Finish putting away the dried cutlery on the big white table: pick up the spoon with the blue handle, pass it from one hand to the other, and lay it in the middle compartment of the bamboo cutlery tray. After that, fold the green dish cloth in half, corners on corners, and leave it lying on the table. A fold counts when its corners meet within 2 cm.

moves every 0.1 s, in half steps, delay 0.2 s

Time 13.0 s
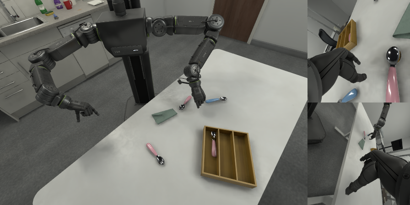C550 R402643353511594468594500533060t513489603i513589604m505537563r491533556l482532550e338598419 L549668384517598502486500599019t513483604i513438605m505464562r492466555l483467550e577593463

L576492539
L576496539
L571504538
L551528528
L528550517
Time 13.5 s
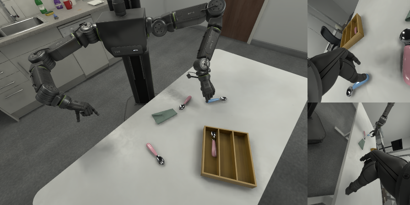C550 R402643353511594468594500533060t513489603i513589604m505537563r491533556l482532550e338598419 L563666391517599502486500599019t513483604i513438605m505464562r492466555l483467550e576575467

L510560508
L503550503
L500530502
L498514502
hold
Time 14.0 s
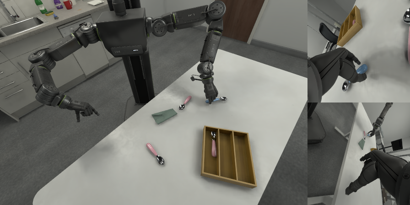C550 R402643353511594468594500533060t513489603i513589604m505537563r491533556l482532550e338598419 L569675394517599503486500599019t513483604i513438605m505464562r492466555l483467550e576578467

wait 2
Lt500497500i500503500
Lt500495500i500505500
Li500506500
Lt500496500i500506500
Lt500496500i500506500
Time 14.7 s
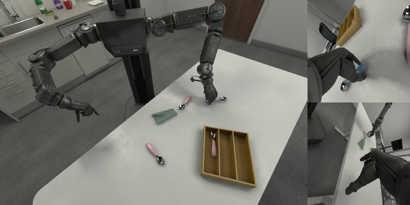C550 R402643353511594468594500533060t513489603i513589604m505537563r491533556l482532550e338598419 L569676394517598502486500599016t513481604i513439606m505464562r492466555l483467550e577580467

Lt500496500i500507500
Lt500499500i500504499
Lt500494498i501509497m500500499r500500499l500500499
Lt501487496i502514495m500500497r500500497l500500498
Lt502483494i503516494
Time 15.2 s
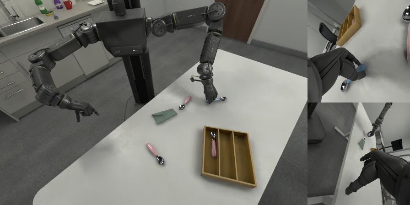C550 R402643353511594468594500533060t513489603i513589604m505537563r491533556l482532550e338598419 L569676394517598502486500599011t513477605i512444606m505464562r492466555l483467550e577580467

Lm500500497l501500498
Lt502483495i503516495m500500497r500500498l501500498
Lr500500498
Lm500500497r500500498l500500498
hold
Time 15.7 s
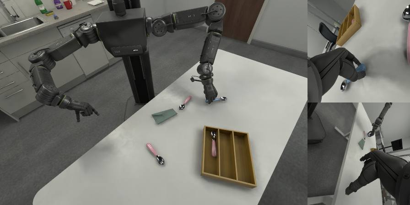C550 R402643353511594468594500533060t513489603i513589604m505537563r491533556l482532550e338598419 L569676394517598503486500599009t513476604i513446605m505463558r492466552l483467547e577580467

Lm500500498r500500498l500500498
Lm500500498r500500498
Rt500505501i500495501 L498490502
Rt500511501i500490501 L498470502
Rt500512501i500488501 L498442502m500499499r500499499l500499499
Rt500512500i500487500 L498412502t501489497i500511496
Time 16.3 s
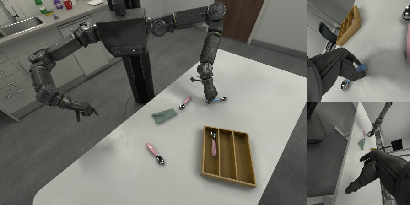C550 R402643353511594468594500533056t513492604i513585605m505537563r491533556l482532550e338598419 L569676394517599503486500599009t513476604i514446605m505463554r492467549l482467544e576580467

Rt500512500i500487500 L485396497500506500500t501493498i500507498
Rt500512500i500488500 L458394486500514500500r499499500l500499500
Rt500506500i500495500 L425416475500524500500t501491498i501509498
Rt501520497i502481497m501500498r500501498l500501498 L394450465500534500500t501489497i502511497r500499499
Rt500501500i500498500m501500500r500501500l500501500 L374478457500540500500t501488497i502513496r500499499l500499499
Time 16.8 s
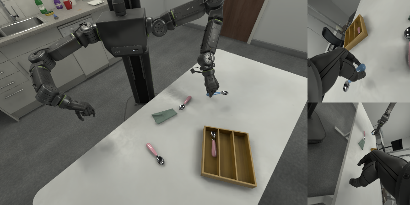C550 R402643353511594468594500533027t513511605i513565605m505537563r491533556l482532550e338598419 L565658393517598502490500600010t513477604i513445605m505462553r492465548l482466543e574566469

Rt500501500i500498500 L365494453500544500500t501486496i502515495
Rt500495501i499507501m500500501r500500501l500500501 L372498456500542502500t501485496i502516495r500499499e521596463
Rt500498500 L390500462500536502500t501484495i503516495
L408500470498530502500e513692503
L417500473498526502500e493734506
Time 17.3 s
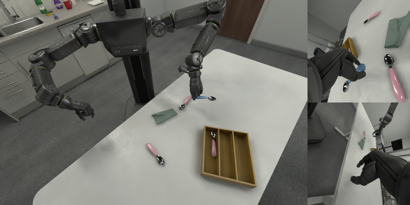C550 R402643353511594468594500533019t513517604i513561605m506537562r492534556l482533550e338598419 L540653383518598498518499598009t513476604i513446605m505463553r492464547l482465543e575572463

L406500469498530502500t501486496i501514496m500500499e467728478
L383498461500538500500t501492498i501509498e444690436
L363498453500544500500t501493498i501508498e431644406
L357496451498546500500m500500501r500500501l500501501e430596392
L359496452498546500500t500492498e433558387
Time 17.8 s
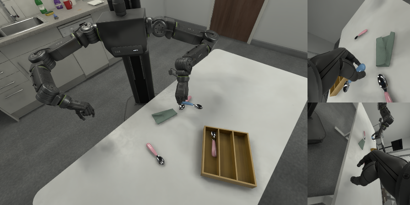C550 R403643353511594468594500533021t513516604i513562605m506537562r492534556l482533550e338598419 L521654376516599494539499592010t513476604i513445606m505463552r492464547l482465543e573612459

L361496454498546500500t500490498i501510497e439524386
L363498453498544500500t500488497i501512496e436512389
L365498453498544502500t501487497i502513496r500500499l500499499e430502392
L365500453500544502500t501485495i502515495e423502398
L365498453500544502500t502483495i503516495m500500499e414504404
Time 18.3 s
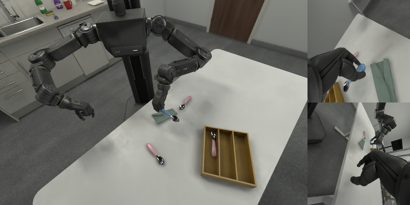C550 R402643353511594468594500533021t513516604i513562605m506537562r492534556l482533550e338598420 L491653366514598489567499575010t513477604i513446605m505463553r492464548l481465543e559626436

L365498453498544502500e403506410
L365500453498542502500
L368504454498542502500t501484495
L376518457498540502500
L407550468498530502500
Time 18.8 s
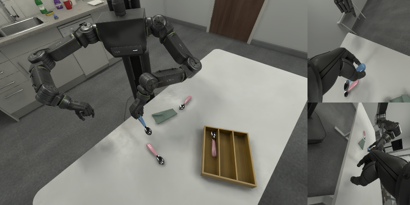C550 R402643353511594468594500533021t513516604i513562605m506537562r492534556l482533550e338598420 L463653355509598485587499550009t513476604i514445606m505463552r492464547l481465542e541626416

L443578479498518502500
L474588491500508502500
L493578497
L502550502
L504526501t502487496i501514495
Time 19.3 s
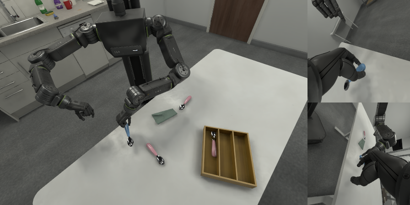C550 R402643353511594468594500533021t513516604i513562605m506537562r492534556l482533550e338598420 L447664350506599484594499533009t513476604i514445606m505463552r492464547l481465542e524629409

Lt501492498i500510497
Lt501494499i500508498m500500501
Lr500500501l501501501
hold
Lt500492498m500500501
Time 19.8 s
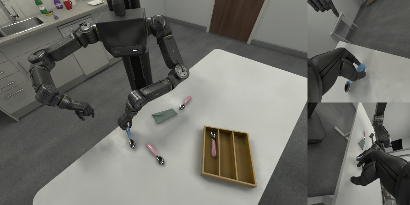C550 R402643353511594468594500533021t513516604i513562605m506537562r492534556l482533550e338598420 L447669350506599484594500534010t513477605i513445605m505463553r492464547l481465543e523632410

hold
L505498503
hold
hold
hold
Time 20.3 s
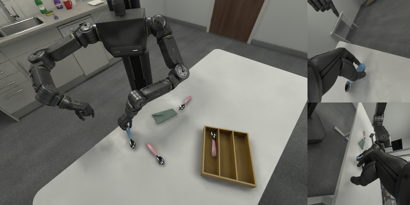C550 R402643353511594468594500533021t513516604i513562605m506537562r492534556l482533550e338598420 L447669350506599484594500534010t513477604i512445606m505463553r492464548l482466543e523632410

L500502502
L500512502
L500524500
L500532500
L500532502498500500500
L500522502
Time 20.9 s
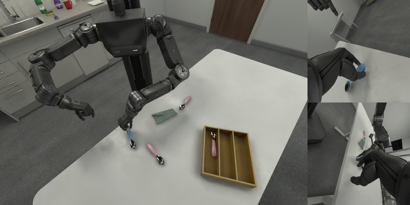C550 R402643353511594468594500533021t513516604i513562605m506537562r492534556l482533550e338598420 L447671350506599484594500534010t513477604i512445606m505463553r492464548l482466543e523632411

hold
hold
hold
hold
Lt500496499i501504499
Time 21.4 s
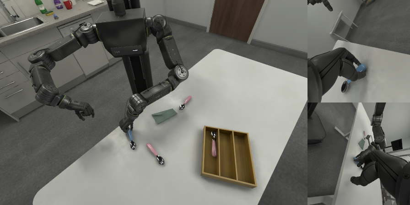C550 R402643353511594468594500533021t513516604i513562605m506537562r492534556l482533550e338598420 L447676350506598483594500534010t513477604i512445606m505463553r492464548l482466543e523634412

Lt501500500i500501500
Lt500501500i500499500
Lt500502500i500498500
Lt500502500i500498500
Lt500503500i500497500
Lt500504500i500495500m500500502r500500501l500501502
Lm500500505r500500503l501502503
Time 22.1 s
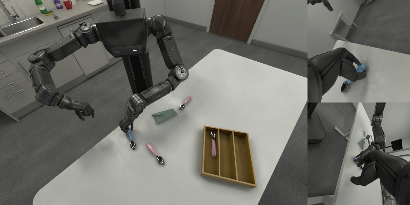C550 R402643353511594468594500533021t513516604i513562605m506537562r492534556l482533550e338598420 L447676350506598483594500534014t513479605i513443606m505463554r492464548l482466543e523634412

Lt499502500m500500505r500501504l500501504
Lm500500505r500500503
Lm500501504r500502503l500500502
Li500501500r500502503
Lm500500502r500501503l500500501
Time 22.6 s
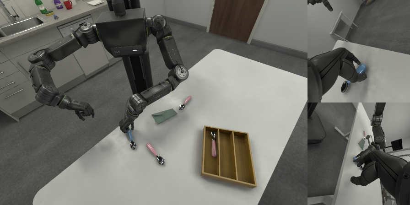C550 R402643353511594468594500533021t513516604i513562605m506537562r492534556l482533550e338598420 L447675350506598483594500534020t513483605i513438606m505463559r492465552l482467547e523634412

Ll500500501
L500486502l500500502
L500462502
L502430502
L505402503
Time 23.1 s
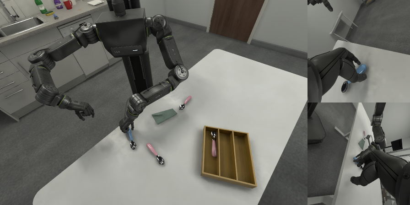C550 R402643353511594468594500533021t513516604i513562605m506537562r492534556l482533550e338598420 L447675350506598483594500534019t512483605i513438606m505463562r492466555l482467550e523634412

R509498502 L518392506498500509500
R523498501500498500500 L538398514496500521500
R543498499 L561420520495498534500
R561498497 L577440525492498540500
R573498497498498500500 L583454525491498545500
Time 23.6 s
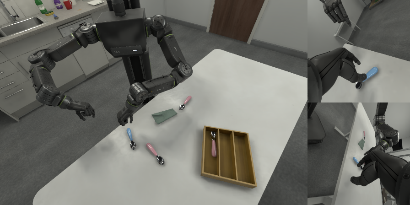C550 R404643353512594468594500533021t513516604i513562605m506537562r492534556l482533550e338598419 L450656351500598482594507534019t512483605i513438606m505463562r492466555l482467550e528629410

R583498495 L583460525491498547500
R587498496498496500500e547498459 L583464525491496547500
R591498495e554498456 L583464525491496547500
R593498495500496500500e556494457 L581466526491496547500
R593498495 L581466526491498547500
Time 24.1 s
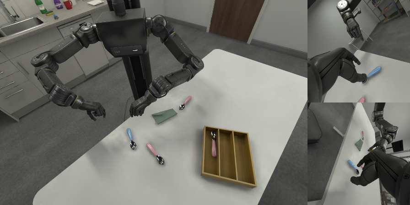C550 R419643351512594468594500535021t513516604i513562605m506537562r492534556l482533550e345599413 L466646355470592476586537534019t512483605i513438606m505463562r492466555l482467550e546631424

R591506497 L581466526491498547500
R587518496500498500500 L581466526491496547500
R575534498 L581466526491496547500
R559554498498498498500 L579468526491496547500
R541562500498498498500 L577468525491496545500e493538565
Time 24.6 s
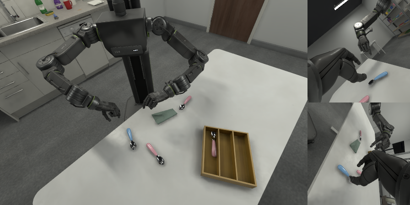C550 R438645350512594469593500537021t513516604i513562605m506537562r492534556l482533550e357598404 L481638360442576470569565533019t512483605i513438606m505463562r492466555l482467550e557632442

R527564500 L572470522491496543500e485538554
R518556500 L563474519491496537500
R515548501 L553480517493498532500
R508532500 L537486513494498522500
R505518503
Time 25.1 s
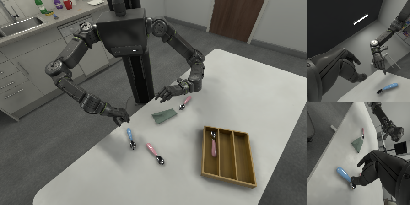C550 R446657349513594468593500538021t513516604i513562605m506537562r492534556l482533550e366605401 L496631365424554464546584529019t512483605i513438606m505463562r492466555l482467550e556639455

hold
L500500502500500502500
hold
hold
L498498502
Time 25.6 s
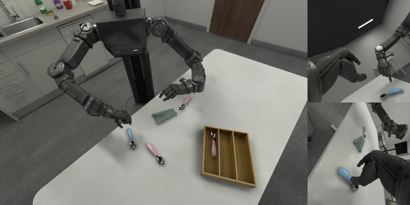C550 R447661349513594468593500538021t513516604i513562605m506537562r492534556l482533550e367607401 L499630365420547463539588528019t512483605i513438606m505463562r492466555l482467550e554642458

hold
hold
R496498501
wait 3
R498520502t500501500e506506499
R497544503t500506500i500495500m500500499r500500499e510518500
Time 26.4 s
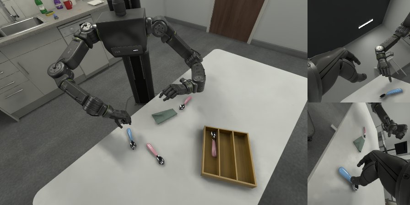C550 R447661349513594468593500538021t513516604i513562605m506537562r492534556l482533550e367607401 L499630365420547463539588528019t512483605i513438606m505463562r492466555l482467550e554642458

R497566503t500501500i500499500m499500500e515530503
R497574503502500500500
R498566502
R498552502500500500500
R498530502
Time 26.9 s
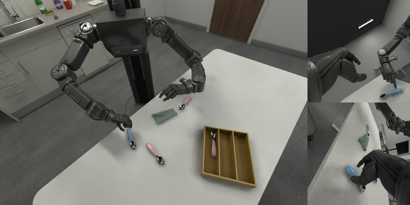C550 R447671349513594469593500538018t513518604i513561605m505536562r492534555l482533550e369611402 L499630365420547463539588528019t512483605i513438606m505463562r492466555l482467550e554642458

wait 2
R498502502
hold
Ri499501500
Rt500504500i500496500m501500500
hold
Rt500504500
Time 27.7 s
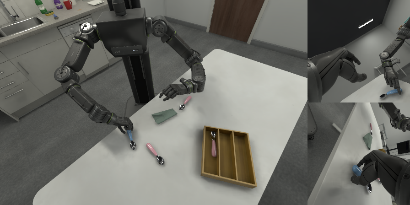C550 R447676349513594468593500538019t512517604i513561605m505536562r492534555l482533550e370615403 L499630366420547463539588528019t512483605i513438606m505463562r492466555l482467550e554642458

Rt500504500i500495500
Rt500504500i500495500
Ri500495500
Rt501504500i501494500
Rt501499500i501497500
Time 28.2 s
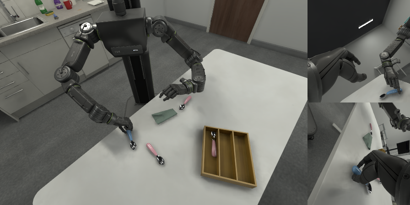C550 R447676349513594468593500538012t512523604i512557606m506536562r492534555l482533550e370615403 L499630366420547463539588528019t512483605i513438606m505463562r492466555l482467550e554642458

Rt501505499i502492498m500500499l500500499
Rt501512497i502486496m500500497r500500498l500500498
Rt501517495i503483494l501500498
Rm500500497r500500498l501500498
Rt502517495i503484495m500500497r500500498l501500498
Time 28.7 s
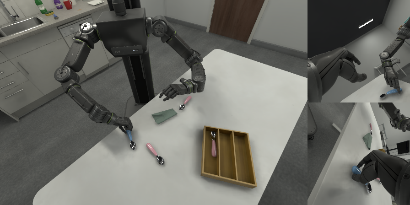C550 R447676349513594468593500538009t512524604i513555605m506537560r492534554l482533549e370615403 L499630366420547463539588528019t512483605i513438606m505463562r492466555l482467550e554642458

Ri502484495r500500498
Rm500500497r500500498l500500498
hold
Rt502516495m500500497r500500498l500500498
hold
